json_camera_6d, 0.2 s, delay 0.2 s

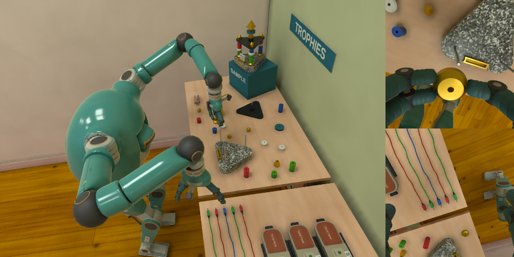R 23 226 871, 12 73 67, -97 -6 24, 126, tips 0 -75 146, 12 74 147, -12 74 147. L 119 -34 1306, 12 74 66, 35 59 -72, 30, tips 0 25 130, 12 -21 130, -12 -21 130. Base. Camera 1056, -11 -74 -66
{"right": {"position": [0.023, 0.226, 0.871], "rotation": [-0.214, 0.678, -0.703, -0.970, -0.059, 0.238], "gripper": 0.126, "thumb": [0.000, -0.075, 0.146], "index": [0.012, 0.074, 0.147], "middle": [-0.012, 0.074, 0.147]}, "left": {"position": [0.119, -0.034, 1.306], "rotation": [0.928, -0.320, 0.191, 0.353, 0.592, -0.724], "gripper": 0.030, "thumb": [0.000, 0.025, 0.130], "index": [0.012, -0.021, 0.130], "middle": [-0.012, -0.021, 0.130]}, "base": [0.000, 0.000, 0.000]}

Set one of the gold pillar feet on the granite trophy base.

{"right": {"position": [0.024, 0.226, 0.872], "rotation": [-0.214, 0.677, -0.704, -0.970, -0.059, 0.237], "gripper": 0.126, "thumb": [0.000, -0.075, 0.146], "index": [0.012, 0.074, 0.147], "middle": [-0.012, 0.074, 0.147]}, "left": {"position": [0.119, -0.035, 1.307], "rotation": [0.928, -0.319, 0.192, 0.353, 0.591, -0.725], "gripper": 0.015, "thumb": [0.000, 0.017, 0.127], "index": [0.012, -0.014, 0.127], "middle": [-0.012, -0.014, 0.127]}, "base": [-0.008, -0.014, -0.022]}
